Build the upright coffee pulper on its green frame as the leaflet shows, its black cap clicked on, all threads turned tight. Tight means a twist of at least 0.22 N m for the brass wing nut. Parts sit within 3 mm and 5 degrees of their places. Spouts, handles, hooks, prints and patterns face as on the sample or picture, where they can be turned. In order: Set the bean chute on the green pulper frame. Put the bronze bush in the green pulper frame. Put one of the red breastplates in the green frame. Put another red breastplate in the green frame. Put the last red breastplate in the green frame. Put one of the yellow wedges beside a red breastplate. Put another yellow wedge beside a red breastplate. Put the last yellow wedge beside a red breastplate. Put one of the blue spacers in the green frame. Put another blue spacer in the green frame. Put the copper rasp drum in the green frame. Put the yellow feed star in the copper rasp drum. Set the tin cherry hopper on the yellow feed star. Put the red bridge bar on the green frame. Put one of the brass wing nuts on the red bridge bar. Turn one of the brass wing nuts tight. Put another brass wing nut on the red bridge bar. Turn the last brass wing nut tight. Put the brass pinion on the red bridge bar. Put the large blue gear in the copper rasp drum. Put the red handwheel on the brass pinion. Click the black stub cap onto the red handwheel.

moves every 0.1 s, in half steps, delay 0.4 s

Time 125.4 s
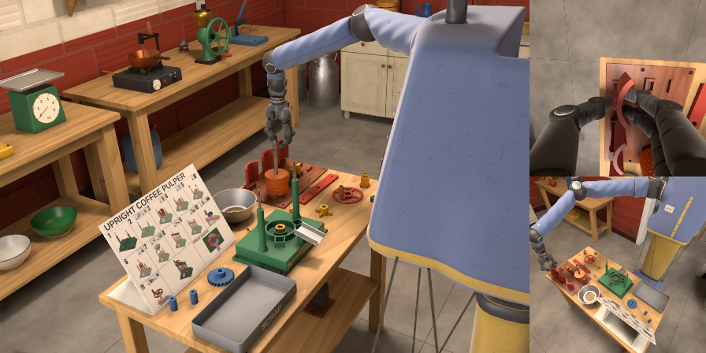C528 R503741766498600501584502446011t500482676i515516678m485516677e583607702

R502466496
R502468496
R501476498
hold
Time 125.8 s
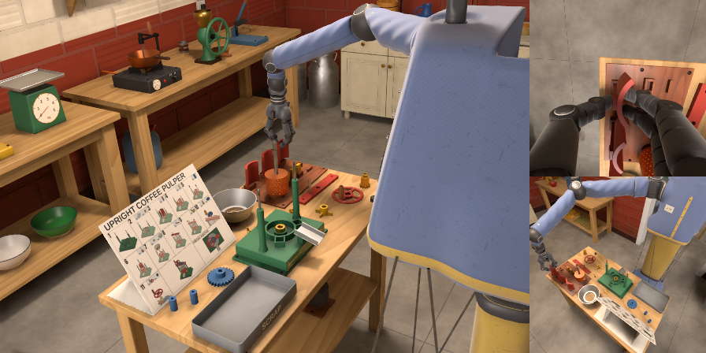C528 R503739766498600501584502446011t500483676i515516678m485516677e584606702

hold
R502480495
R503464488
R507448470
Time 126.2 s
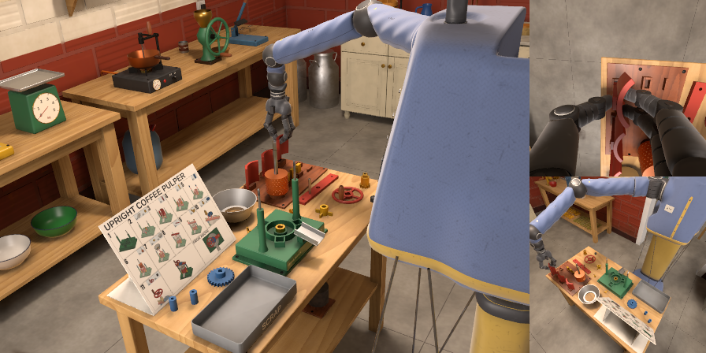C528 R503735766498600501584502446011t500483676i515516678m485516677e585603702

R513442447498500499500
R518440425
R522448407
R524456397e554478506
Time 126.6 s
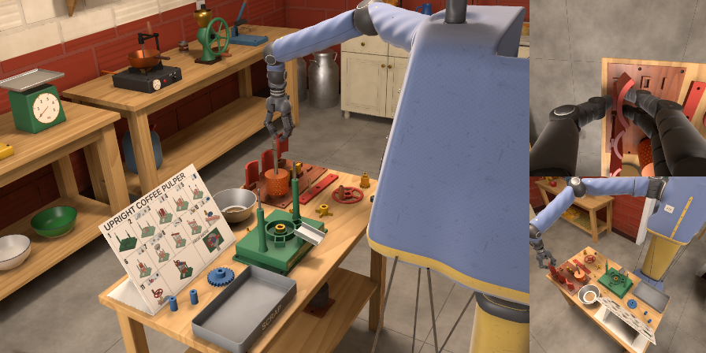C528 R503732766498600501584502446011t500483676i515516678m485516677e587601703

R524462392499500497500e546480505
R524468390497500497500e540492504
R522470390e531494503
R521478387e528496501
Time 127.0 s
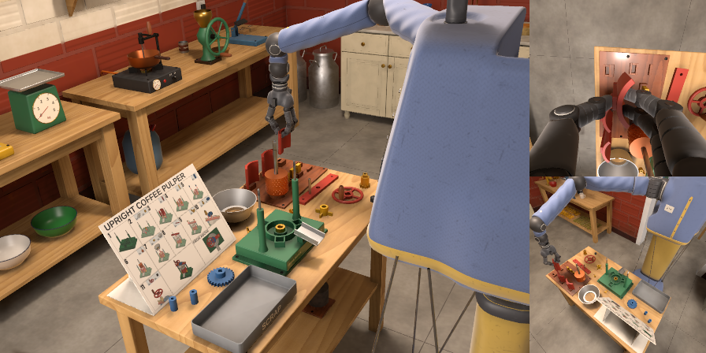C528 R506721752498600501584503446011t500483676i515516678m485516677e600595705

R515474386
R511472387497500497500
R507472385
R497474387e487492499
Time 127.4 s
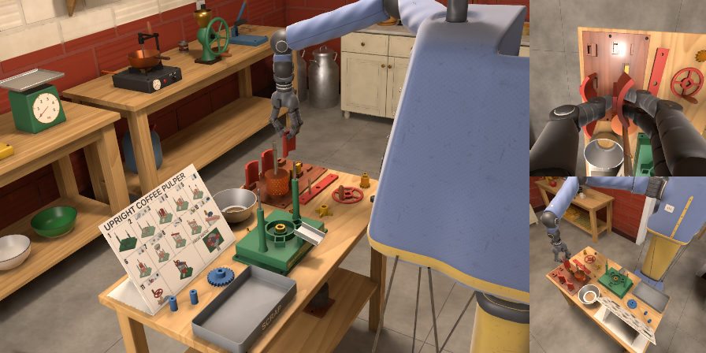C528 R511715730499600501584501446011t500483676i515516678m485516677e611591706

R492474385e481492498
R484472388e469490497
R480472386497502497500e458484497
R474472390e440462491
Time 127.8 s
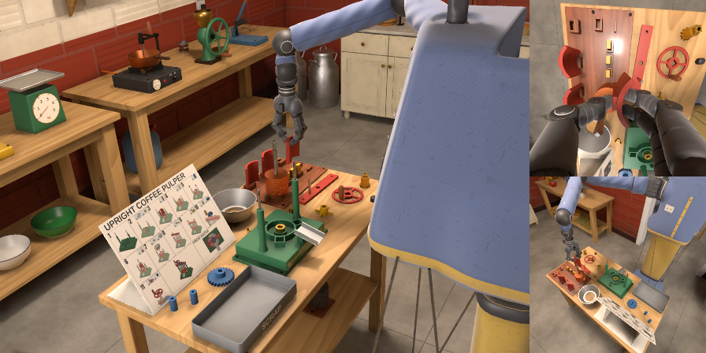C528 R513711707500600501584501446011t500483676i515516678m485516677e615589706

R470474390e429466488
R463472392e427476487
R459474394e424484484
R458480396e419486480
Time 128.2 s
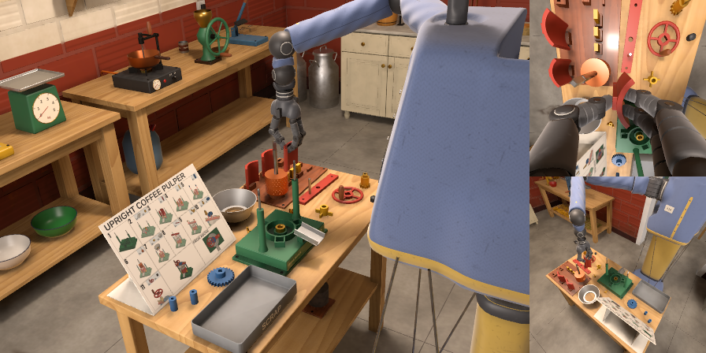C528 R510706684500600501584500445011t500483676i515516678m485516677e609586705

R457484396496500498500e416494478
R456498397e409502473
R458514398498500499500e409514473
R463538410e415528474
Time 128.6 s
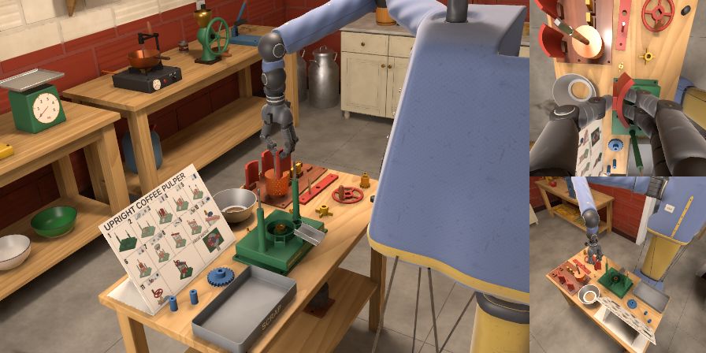C528 R502702662502600500583499445011t500483676i515516678m485516677e594580703

R471556428e424538473
R482568453498500499500e448546484
R492564474e471544492
R500552491e486538496
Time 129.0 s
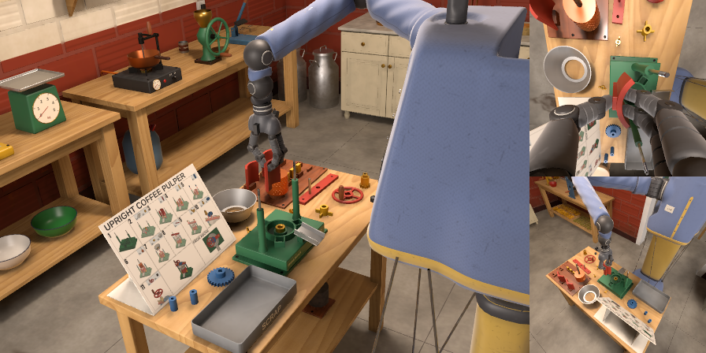C528 R493703641503600499583497445011t500483676i515516678m485516677e574579698

R502536496e496526500
R499516497
R500504496
hold
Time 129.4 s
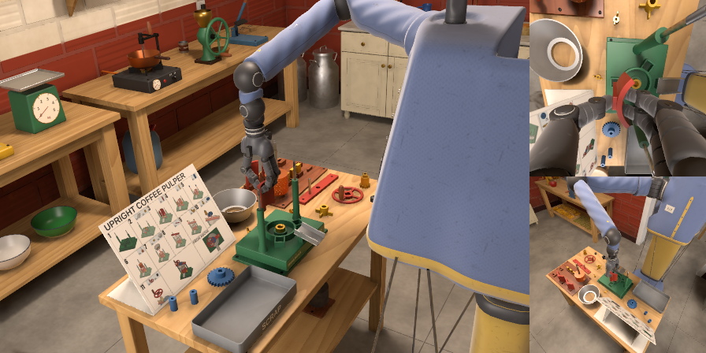C528 R488714631504600499583496445011t500483676i515516678m485516677e561587694

R501494498
hold
hold
R503500499
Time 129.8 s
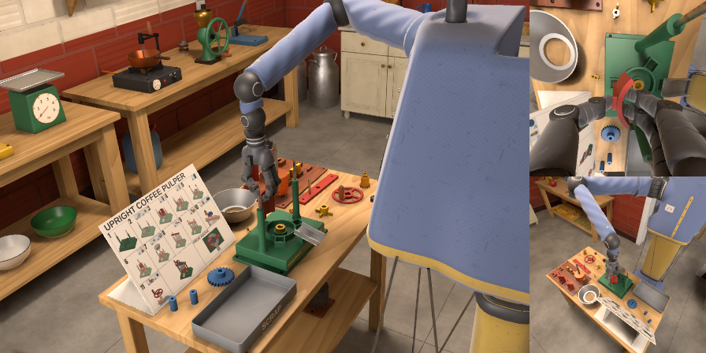C528 R488722630503600499583496445011t500483676i515516678m485516677e560591693

R505506498501498498500
R505508498
R502506496
R501506498t500534481i500470485
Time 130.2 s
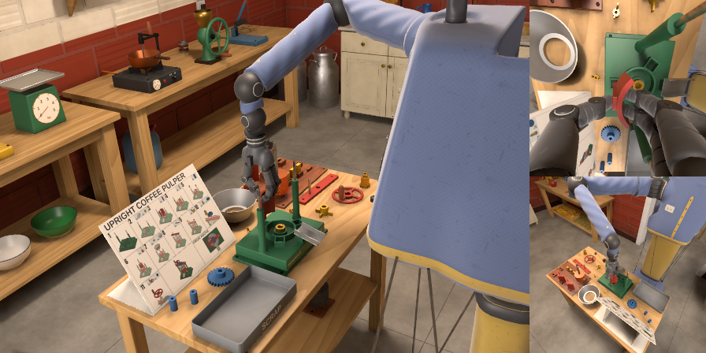C528 R488722630503600499583497445011t500483676i515516678m485516677e560591693

R501506498
R502502496
R502498496
hold
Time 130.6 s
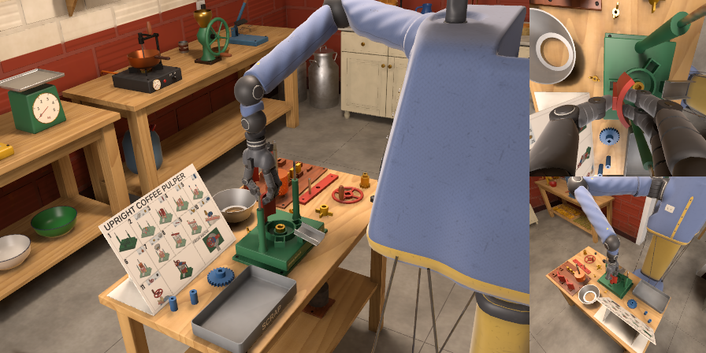C528 R488725630504600499584496445011t500483676i515516678m485516677e559592693

hold
R504502495
R508510492
R510514493
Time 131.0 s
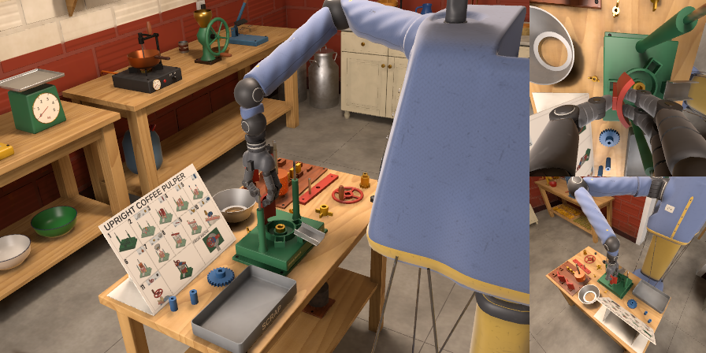C528 R488727630504600499584496445011t500483676i515516678m485516677e559593693

R504510495
R502504496
R502500496
hold
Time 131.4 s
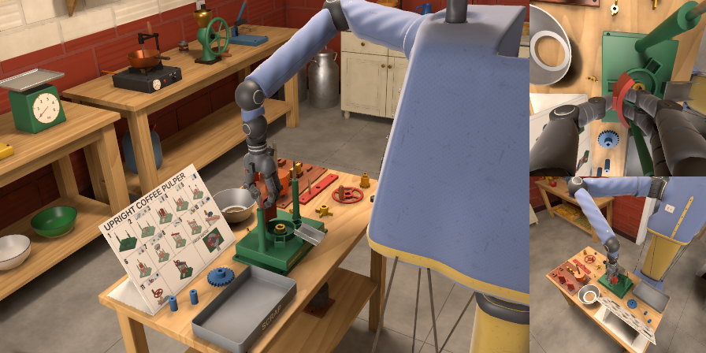C528 R489729629504600499584496445011t500483676i515516678m485516677e559595693

hold
R502500496t500518492i500484493m500485494
R502498496t500499500i500499500m500499500
Rt500498500i500501500m500501500
Rt500498500i500503500m500503500
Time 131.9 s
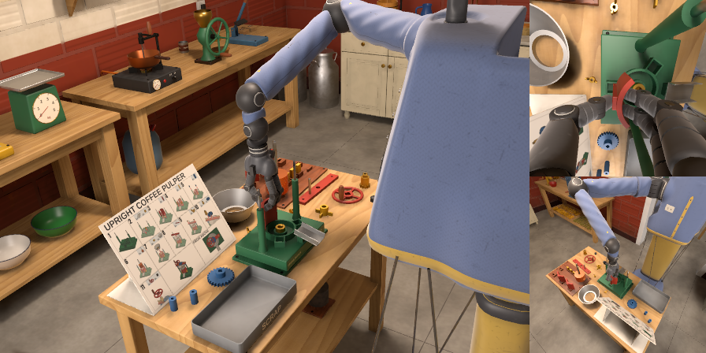C528 R489730629504600499584496445011t500483676i515516678m485516677e559596693

Rt500498500i500504500m500504500
Rt500495500i500508500m500506500
Rt500493500i500506500m500506500
Rt500496500
R501492498t500498500i500502500
R503466497
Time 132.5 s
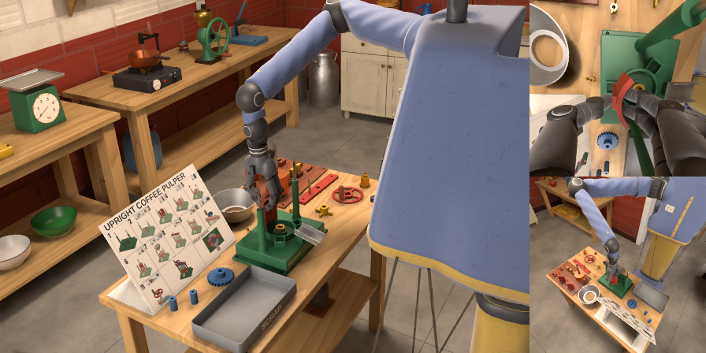C528 R489730629504600499584496445017t500479676i515519678m485519678e559596693

R505440502
R503426528e534452513
R495430557502500501500
R480448581
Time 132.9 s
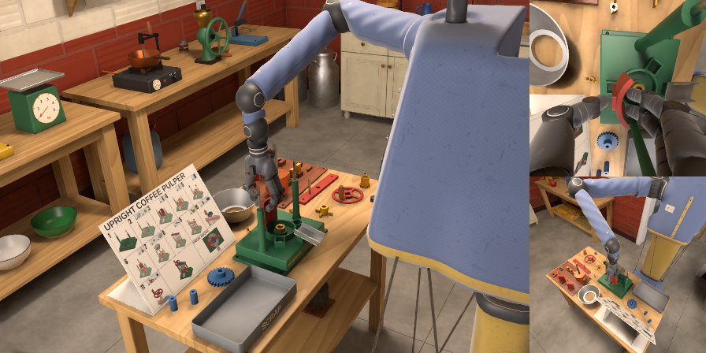C528 R489730629504600499584496445029t500473676i515524678m485525678e559596693

R467470595500500500500
R458488600499500502500
R456494601501500503500
R458498600e507500503
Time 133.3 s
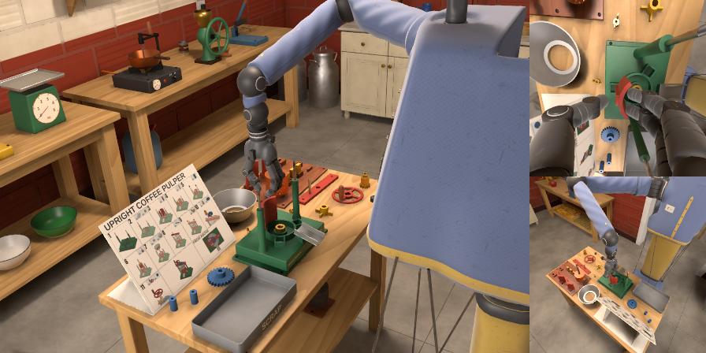C528 R490717635503600499584497446029t500473676i515525678m485525678e565587695

R461498599504500502500e504498502
R468498602503500503500e505502502
R475500605e507506503
R485500607503500503500e511506505
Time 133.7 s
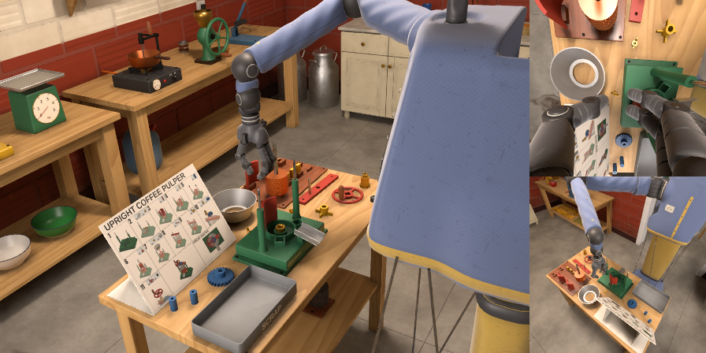C528 R482714656503600499584497446029t500473676i515525678m485525678e571586697

R494502607e511508505
R504500609503500503500e515508506
R512500606e521506507
R519500605503500503500
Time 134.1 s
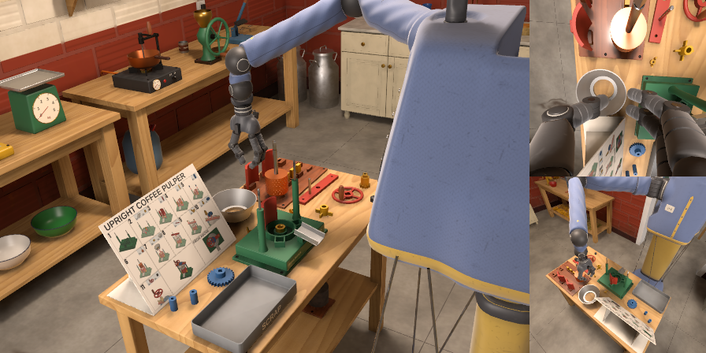C528 R475714679502600499584498446029t500473676i515525678m485525678e572585698

R526500604
R532502601504500502500
R534508602
R533514598e511516505
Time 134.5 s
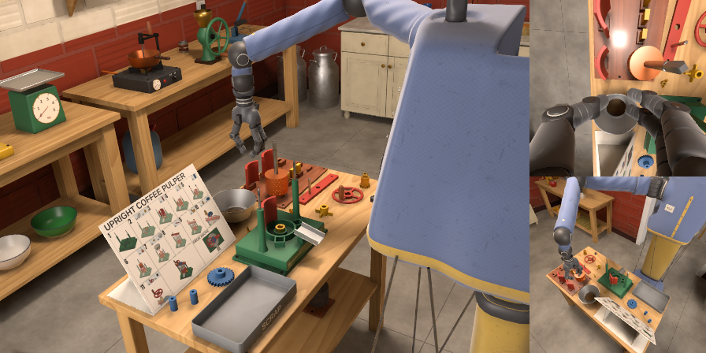C528 R476715702500600499584500446029t500473676i515525678m485525678e576586699

R531522593501500503500e501520503
R525532572e497524501
R519542550504500502500
R510540526
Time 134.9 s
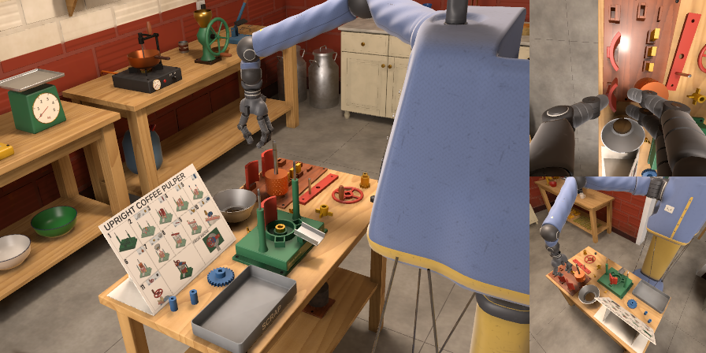C528 R482717724499600500584501446029t500473676i515525678m485525678e581588701

R504530511
R503518499
R502508495
hold
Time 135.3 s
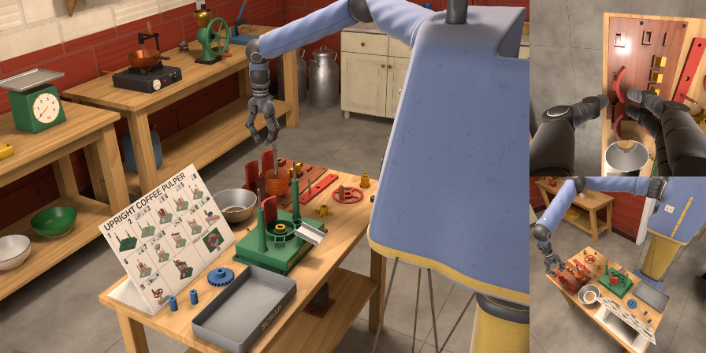C528 R487724740498600500584502446029t500473676i515525678m485525678e582592701

hold
R501496498
hold
R501500498
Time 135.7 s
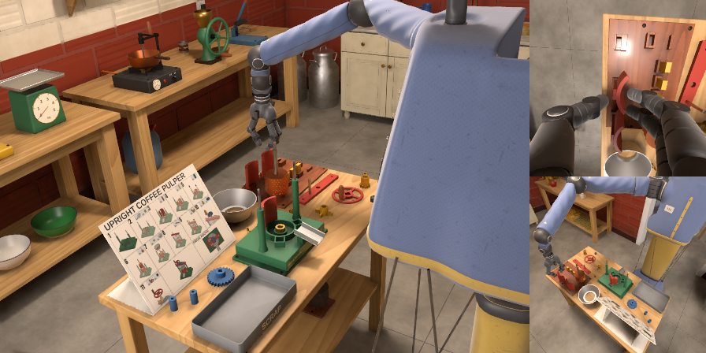C528 R488729742498600501584502446029t500473676i515525678m485525678e581595701

R499510497
R499524497500502500500
R500532496
R502536496t500503500i500495500m500497500
R501528498t500504500m500496500
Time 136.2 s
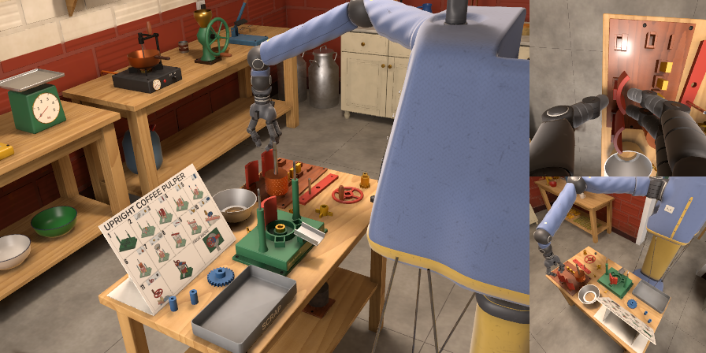C528 R488730742498600501584503446029t500473676i515525678m485525678e581595701

R502522496i500495500m500496500
R500512496t500504501i500495500m500496501
R502506496t500504501i500495500m500496501
Rt500504500i500495500m500495500
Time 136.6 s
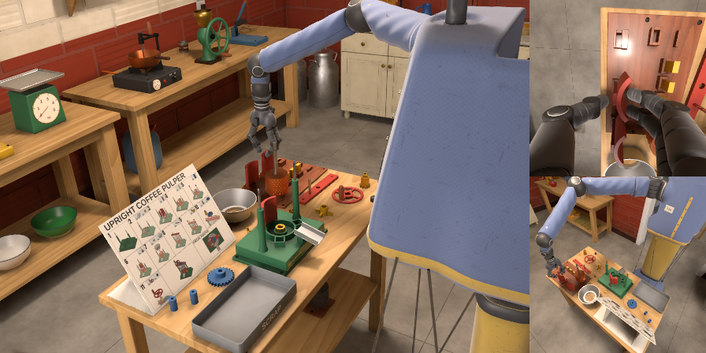C528 R488737742498600501584502445027t500475676i515523678m485524678e579599701

Rt500506500i500495500m500494500
R501496498t500502499i500499499m500498499
Rt500515494i500489496m500489496
Rt500528485i500478490m500479490
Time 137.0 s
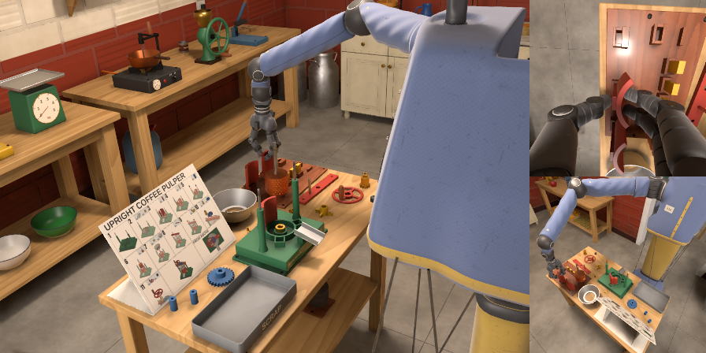C528 R487740742498600501584502445018t500479677i515518678m485520679e578601700

Rt500536479i500471486m500472486
Rt500536479i500471485m500471486
R501490498i500470485
R501486498m500471486
R499476497
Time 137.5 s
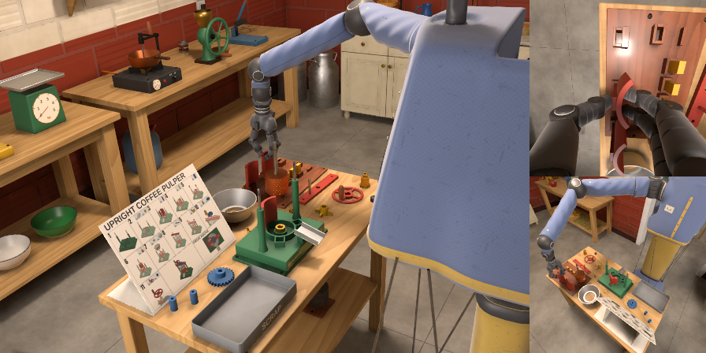C528 R487741742498600501584502445012t500482676i515516678m485517678e578601700

R500468496
R500466496
R502466496
R502476496
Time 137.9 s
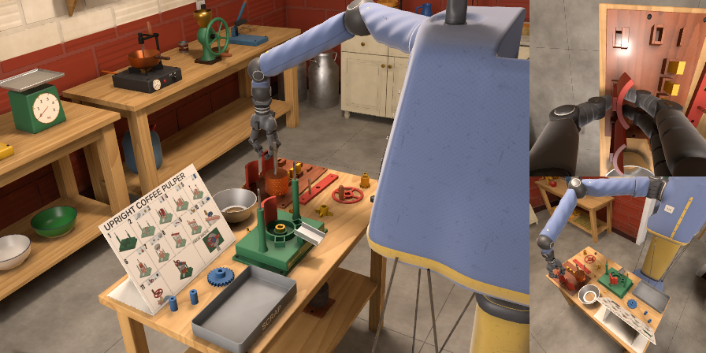C528 R488740742498600501584502445011t500483676i515516678m485516678e578601701

hold
R501494498
hold
R501490498
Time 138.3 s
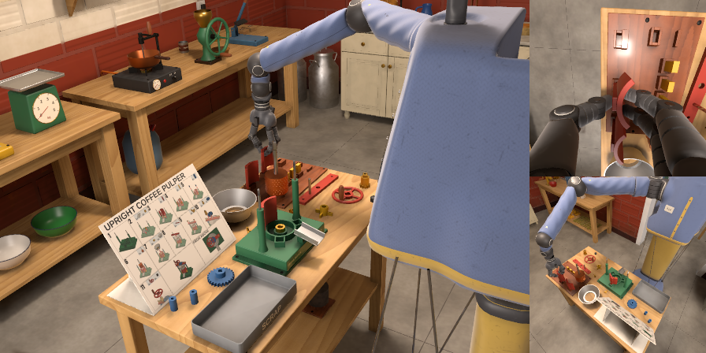C528 R488735742498600501584502445011t500483676i515516678m485516678e580598701

R502478496500502500500
R502462495500506500500
R501436492500514500500
R499416487498522499500e506466501
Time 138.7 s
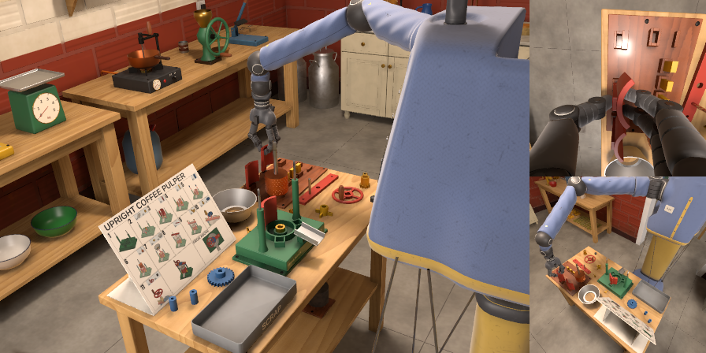C528 R487735742498600501584502445011t500483676i515516678m485516678e580598701

R498400475497528501500e511458500
R495390463498534499500
R494396445498538499500
R491406426498540499500
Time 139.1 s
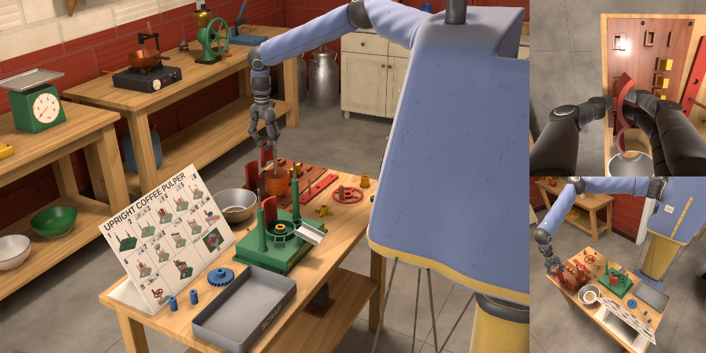C528 R488728742498600501581503441011t500483676i515516678m485516678e582595702

R489424410496542498500
R488440398496542500500
R487460391496544500500e491480496
R487472385496544498500e484470493
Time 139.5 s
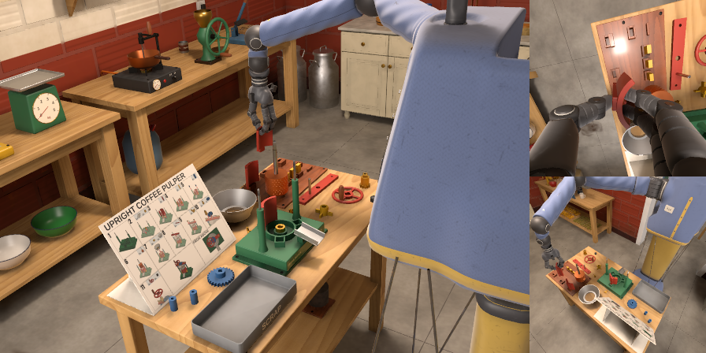C528 R486708735497600501565502424011t500483676i515516678m485516678e588586702

R492478380496546498500e481482494
R499480379496546500500e493492497
R508482383496546500500e493482495
R516480385496548500500e493482495
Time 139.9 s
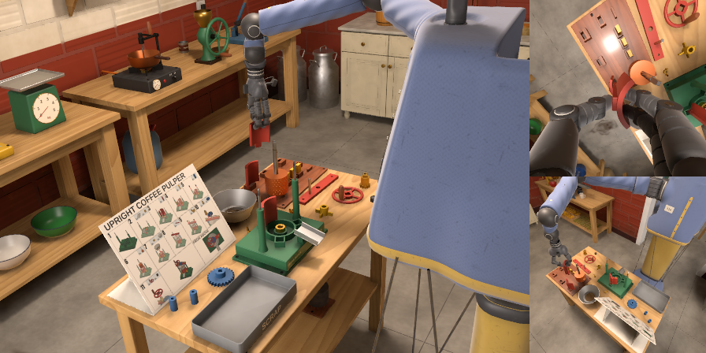C528 R484696715497600500538501408011t500483676i515516678m485516678e591581702

R526480387496548498500e503490499
R535482386496548500500e508502501
R543482388496548500500e509490500
R550482393496546500500e510476498
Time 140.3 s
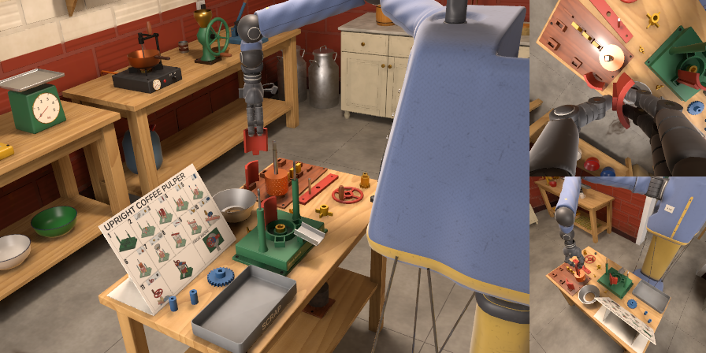C528 R483693694497600500510500400011t500483676i515516678m485516678e589576701

R557482396495546498500e513480499
R564488399495546498500e518500504
R565500402495544498500e514508504
R565516406496542498500t500534481e507518505
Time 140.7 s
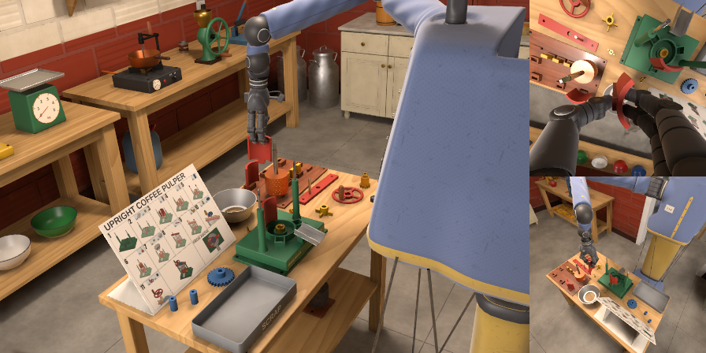C528 R489690668497600499471499404011t500483676i515516678m485516678e591573701

R560540415496542498500e498532505
R551562424496540498500e487542505
R538582444496538498500e482554505
R526592461496534498500e482562505
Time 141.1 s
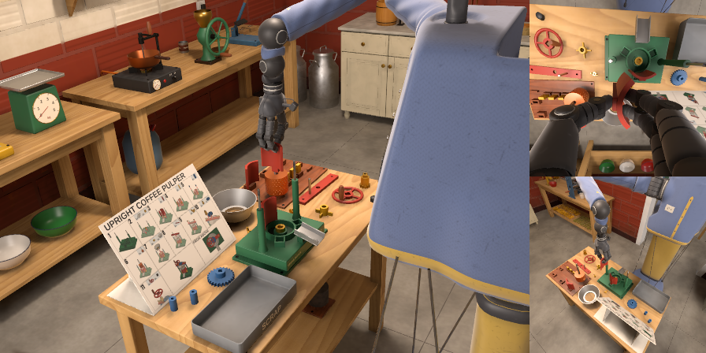C528 R500688650497600499444497417011t500483676i515516678m485516678e593571701

R518590475496530498500e487564505
R508574486497522501500e496556505
R505554493499514502500e508552508
R503538497499508502500
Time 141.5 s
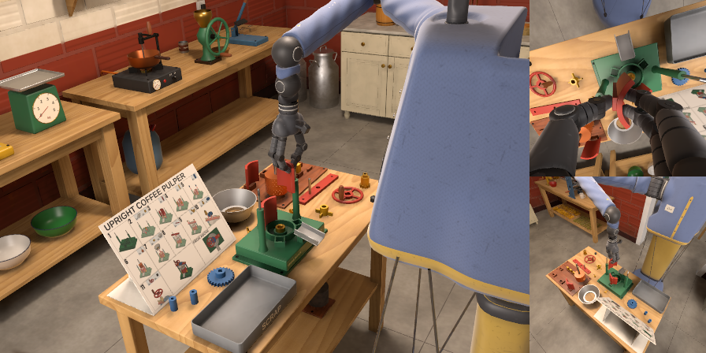C528 R512701632497600498420496440011t500483676i515516678m485516678e589578701

R501520498
R502506496
R500496496500500500500
Ri500469484
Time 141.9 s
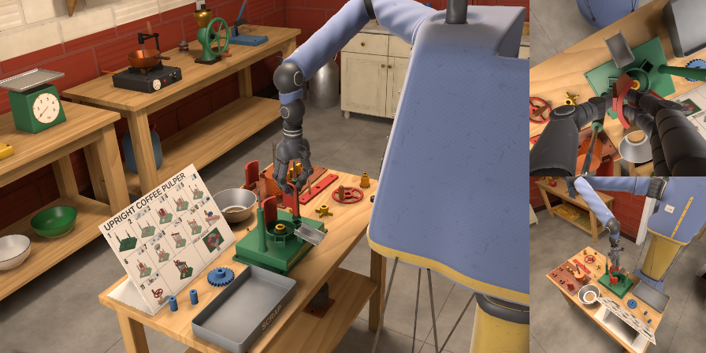C528 R514719629497600497411496454011t500483676i515516678m485516678e585590702

hold
hold
R503500499
R503506499501498503500
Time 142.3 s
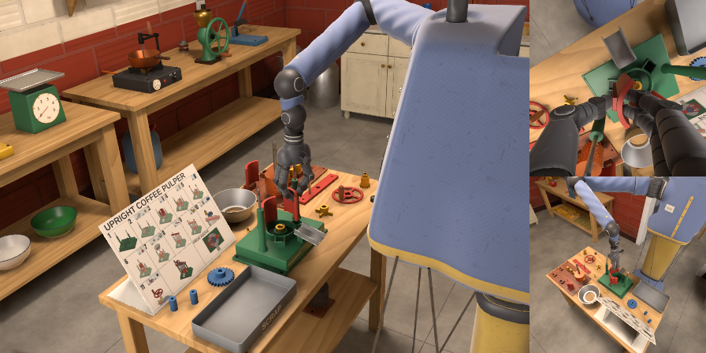C528 R514722629497600497410496456011t500483676i515516678m485516678e585593702

R503508499
R503508499
R501506498502500501500
R502504496
